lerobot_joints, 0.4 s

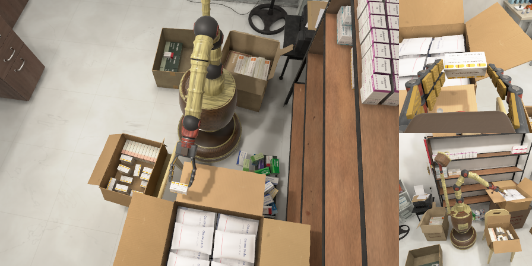R joints 92 -7 30 105 6 -10 -6, -1 -697 1022, -5 -88 -47, -100 5 1, 80. Torso joints 33. Base. Camera 212 -1007 2323, -12 39 -91, 98 18 -5
{"j1.pos": 92.2, "j2.pos": -6.7, "j3.pos": 29.6, "j4.pos": 105.2, "j5.pos": 6.0, "j6.pos": -10.4, "j7.pos": -5.9, "grip.pos": 61, "t1.pos": 32.5, "forward.pos": 0.0, "left.pos": 0.0, "turn_left.pos": 0.0}

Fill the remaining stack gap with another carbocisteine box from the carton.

{"j1.pos": 81.6, "j2.pos": -6.8, "j3.pos": 27.7, "j4.pos": 102.8, "j5.pos": 4.9, "j6.pos": -4.4, "j7.pos": -4.8, "grip.pos": 58, "t1.pos": 32.5, "forward.pos": 0.1, "left.pos": 0.0, "turn_left.pos": 0.0}
